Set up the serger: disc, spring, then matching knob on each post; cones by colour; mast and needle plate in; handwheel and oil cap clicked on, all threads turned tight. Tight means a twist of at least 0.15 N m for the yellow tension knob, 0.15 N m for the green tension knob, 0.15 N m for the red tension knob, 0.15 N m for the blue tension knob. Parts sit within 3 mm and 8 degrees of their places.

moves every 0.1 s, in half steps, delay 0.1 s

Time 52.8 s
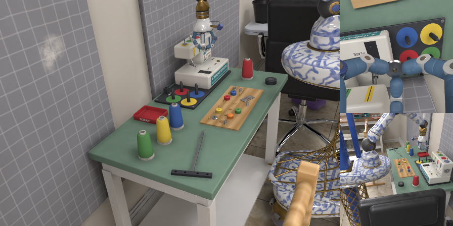C530 R525626606500600500407500463019t500481632i515508632m486508632e595525591

R471460604501490501500
R471462607501490501500
R470468608501492501500
R470476605501492499500
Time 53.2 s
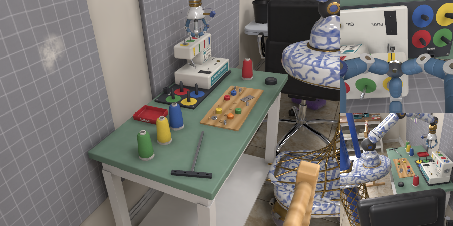C530 R518616631500600500411500455020t500481632i515508632m485508632e591535604

R473492594501494499500
R478510579501496501500
R486524549
R494530522501498501500
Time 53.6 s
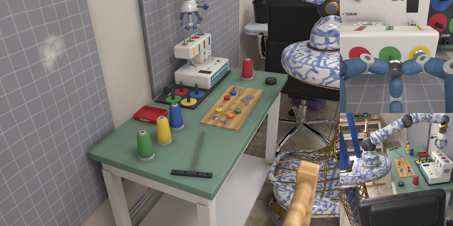C530 R514614648500600500412500452019t500481632i515508632m485508632e586548612

R498522504
hold
R500500500
hold
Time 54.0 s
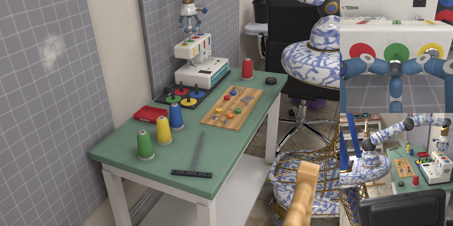C530 R513619651500600500413500451019t500481632i515508632m485508632e585552613

hold
hold
R499502499500500497500
R497506497
R499512496500500497500
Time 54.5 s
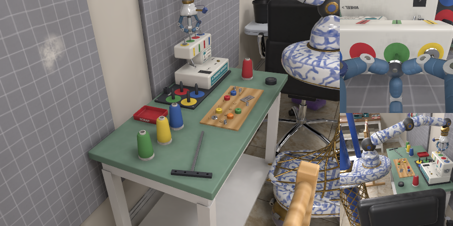C530 R513619651500600500413500451019t500481632i515508632m485508632e585553613

R500510497
R500510500
R500510500
R500512500
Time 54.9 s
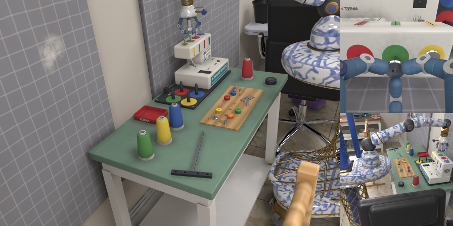C530 R513621650502600500413501451020t500481632i515507632m485508632e584555613

R500510500
R500512500
R500512500m502498498
R500510500
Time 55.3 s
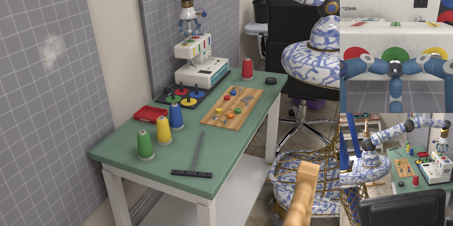C530 R513624650502600500413502451020t500481632i515507632m485508632e584555613

R500512500
R501510499
R501510499
R500510500
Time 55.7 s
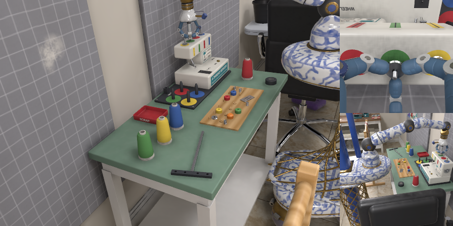C530 R513626650502600500413501451020t500481632i515508632m484508632e584556613

R500510500i500500501m502499499
R500510500
R501510499t500501499
Ri498500498
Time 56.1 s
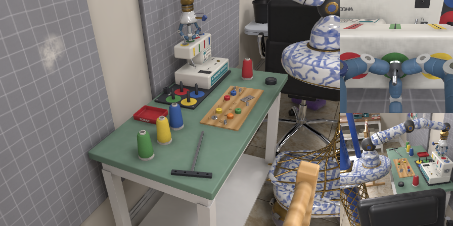C530 R513628650502600500413502451020t500481632i515508632m484508632e583556613

hold
R500500500i499500499
hold
hold
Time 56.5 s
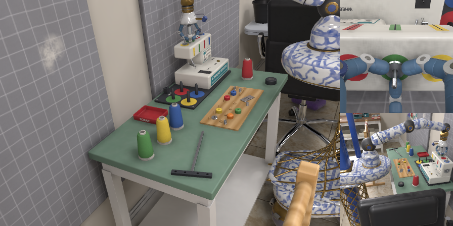C530 R513629650502600500413501451020t500481632i515508631m484508632e583556613

hold
Rt500501500m501500500
Rt500499500i501500500m499500500
Rt500498500i501501500m499501500
Rt500497500i502501500m498501500
R500496500t500495500i505503500m495503500
R500484500t500495500i506504500m494504500
R500468497t500496501i505504501
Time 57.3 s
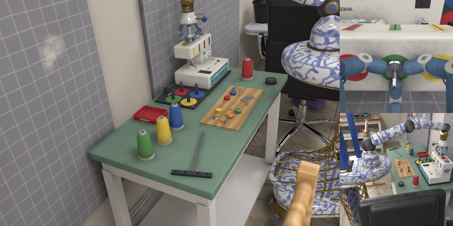C530 R513629650502600500413502451025t500478632i517509631m482509632e583556613

R503450486
R505442468i502501501
R509452439m500501500
R513470417
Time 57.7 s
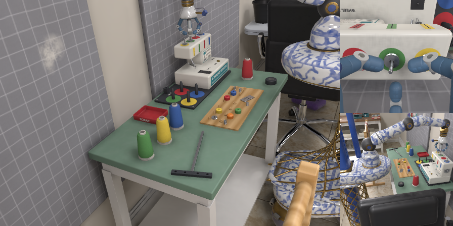C530 R513620647501600500413501451036t500474633i522513632m477512632e585550611

R515492401
R518510396
R516524394
R515530396
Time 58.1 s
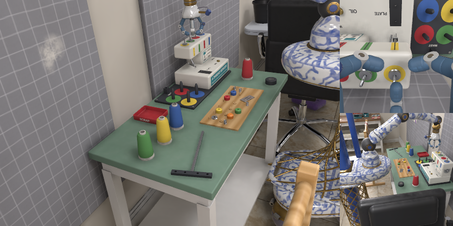C530 R516618628501600501413501451036t500474633i522513633m478513632e589536601

R516536397
R516540400499500501500
R516542400
R515544401
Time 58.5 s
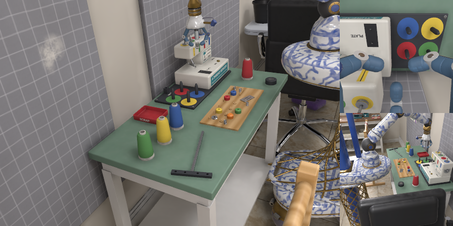C530 R519625606501600501413501451036t500474633i522513633m478513632e591530592

R515548401
R514550404
R514552404
R516554406
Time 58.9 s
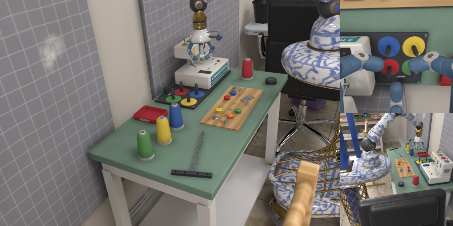C530 R522635585501600501413501451036t500474633i522513633m478513632e590530583

R514556407e486516447
R513556408499500501500
R514558410
R516562411
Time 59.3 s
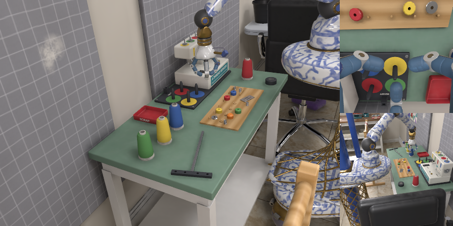C530 R524647566501600500413501451036t500474633i522513633m478513632e587533572

R514564416
R513566420
R509564434
R507558452
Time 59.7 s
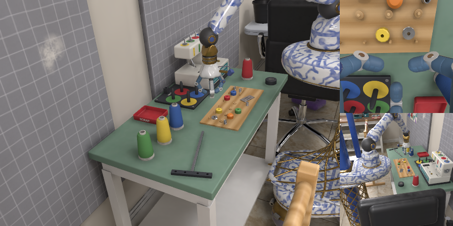C530 R527662546501600500413501451036t500474633i522513633m478513632e582543559

R504548475
R502536490
R499520499
hold
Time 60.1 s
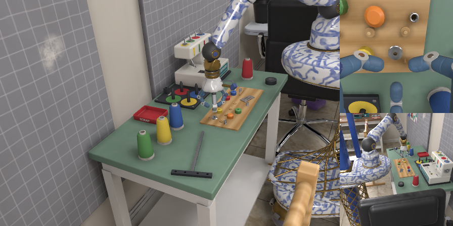C530 R528672541500600500413500451036t500474633i522513633m478513632e580549557

hold
R501498501
R501500501
R501508501
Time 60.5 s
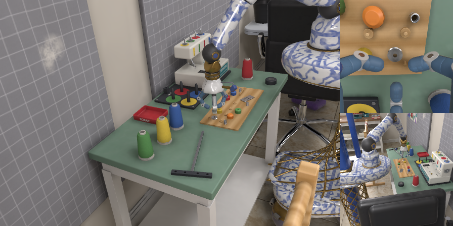C530 R528672541500600500413500451036t500474633i522513633m478513632e580549557

R500518500
R500528500
R501534501
R501534501
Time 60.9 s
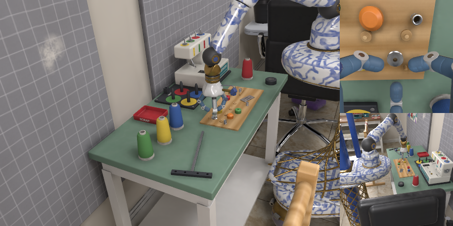C530 R528676541500600500413500451036t500474633i522513633m478513632e579552556

R500532500
R500526500
R503518500
R500508500
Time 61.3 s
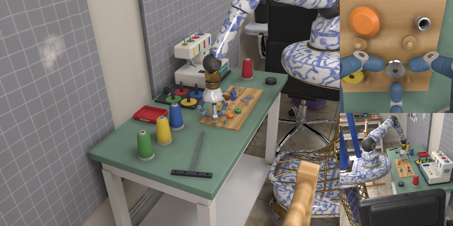C530 R528683541500600500413500451036t500474633i522513633m478513632e577557556

hold
hold
Rt500503500i498499500m502499500
Rt500505500i496498500m504498500
hold
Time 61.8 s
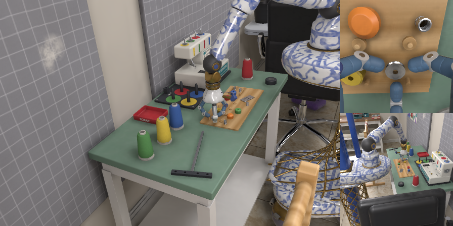C530 R528683541500600500413500451034t500475632i522512632m478512632e577557556

Rt500503501i496498501m504498501
Rt500503501i496498501m504498501
Ri496498500m504498500
Rt500503500i496498500m504497500
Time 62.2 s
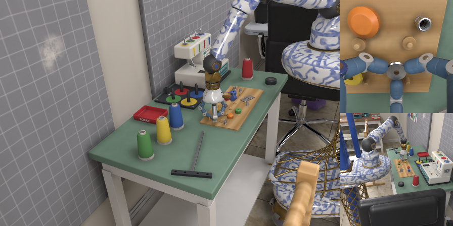C530 R528683541500600500413500451023t500480633i517509633m484510633e577557556

Rt500499500i499500500m501500500
Rt500501499i497498498m503498498
Rt500502498i496498497m504498497
R501500501
R501486501
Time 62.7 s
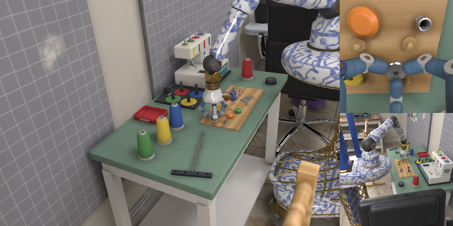C530 R528683541500600500413500451021t500480632i516509632m485509632e577557556

R501468501
R500454511
R498448527t500502499i497498499m503499499
R496440551
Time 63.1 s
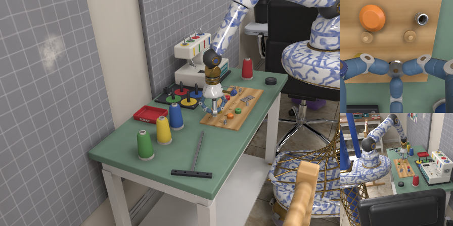C530 R528676543500600500413500451020t500481632i515509632m485508632e578553557

R496434569
R496432583m503498499
R493434589
R493436592
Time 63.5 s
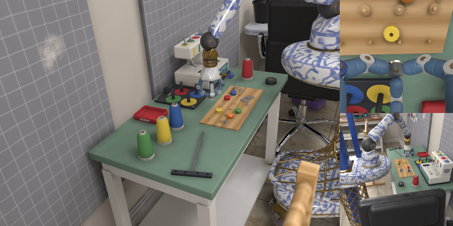C530 R527663558500600500413500451019t500481632i515508632m485508632e581542566

R494438593
R494438593
R494440593
R493442595
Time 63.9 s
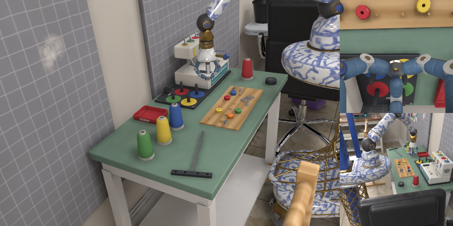C530 R526650577500600500413500451019t500481632i515508632m485508632e586534578

R493444595
R494446596
R493446597
R493446597
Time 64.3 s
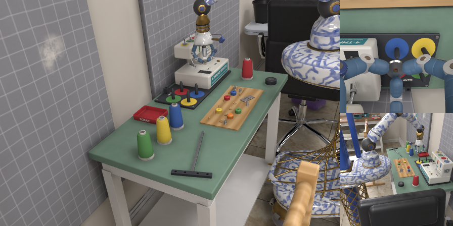C530 R525638597500600500413500451019t500481632i515508632m485508632e591529588

R493448597
R494450599
R493452600
R493454600i497497498m503498498
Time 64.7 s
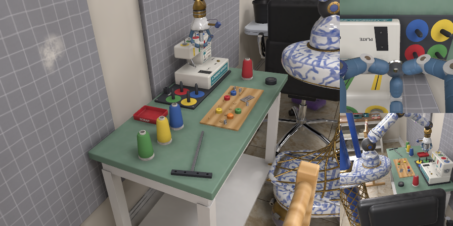C530 R524627618500600500413500451019t500481632i515508632m485508632e594529597

R494454602
R494458602
R491462604501500501500
R492470606
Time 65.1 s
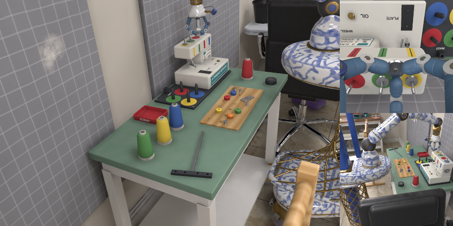C530 R522617639500600499413500451019t500480632i515508632m485508632e594533606

R492476603
R496492589
R495510571
R496526542
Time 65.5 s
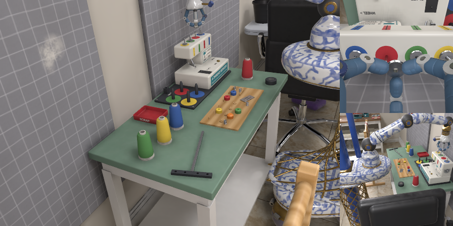C530 R521614659500600499413500451019t500480632i515508632m485508632e591545617

R498530518
R500520506
hold
hold
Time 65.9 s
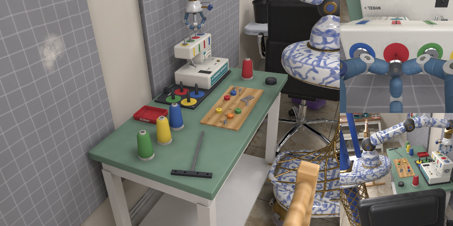C530 R521619663500600500413500451019t500480632i515508632m485508632e589552620

hold
R499502499
R499506499497500500500
R499510499
R500510500
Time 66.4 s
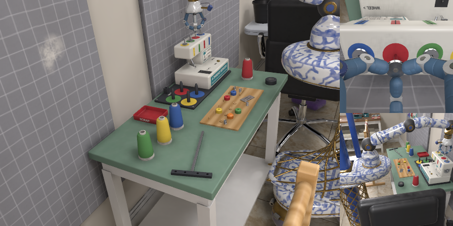C530 R521620663500600499413499451019t500480632i515508632m485508632e589553620

R500510500
R500510500
R500512500i497497498m502498498
R501510499
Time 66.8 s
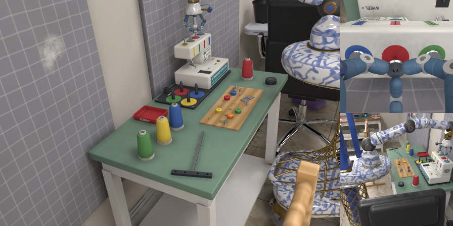C530 R520622663500600499413499451019t500480632i515508632m485508632e589554620

R501510499t500503499
R500510500
R500510500
R500512500
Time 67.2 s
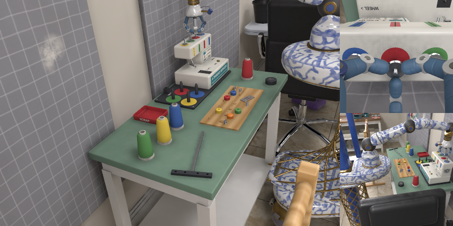C530 R520624663500600499413499451020t500481632i515507632m484508632e589554621

R500510500t500502499i498499498
R500510500
R500510500
R500510500
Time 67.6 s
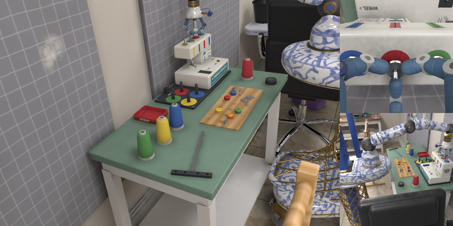C530 R520626663500600499413499451020t500481632i515507632m484508632e589555621

R500510500
R500512500
R500510500t500501499i498499499m502499499
hold
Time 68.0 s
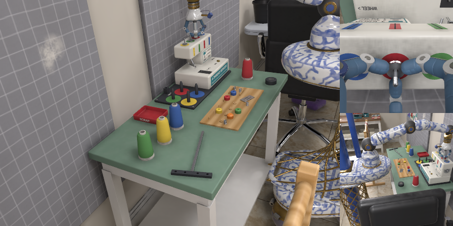C530 R520629663500600499413499451020t500481632i515507632m484508632e588555621

hold
Rt500501500i499499500
Ri499500500m501500500
Rt500499500i501500500m499500500
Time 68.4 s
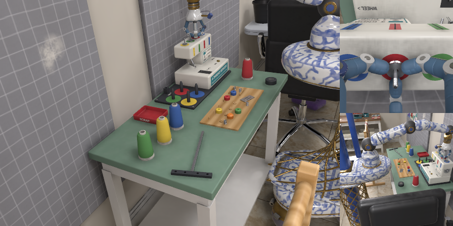C530 R520629663500600499413499451020t500481632i515507632m485508632e588555621

Rt500498500i501501500m498501500
Rt500497500i502501500
R500496500t500495500i505504500m495503500
R500484500t500497500m496503500
R501468499
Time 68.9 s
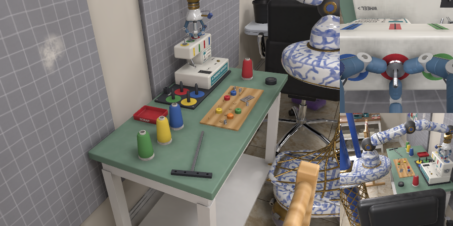C530 R520629663500600499413499451028t500476632i518510632m481510632e588555621

R503448497i502502501m498502501
R503434494
R503434492
R506448489
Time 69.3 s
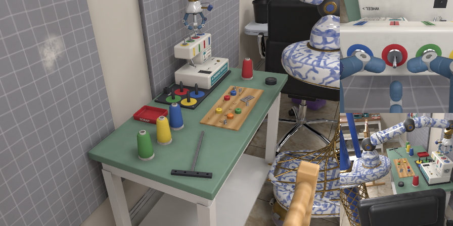C530 R521617662500600499413499451032t500476632i521512633m479512633e589552620

R508474485
R509502480
R511526476
R513538476
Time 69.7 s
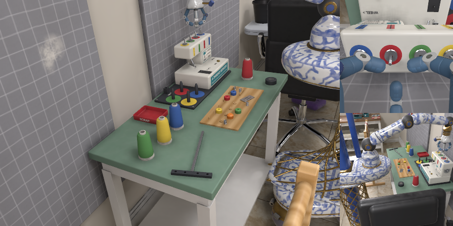C530 R522614659500600499413499451033t500476632i521512633m479512633e591546618

R513530476
R511514479
R506502486
hold
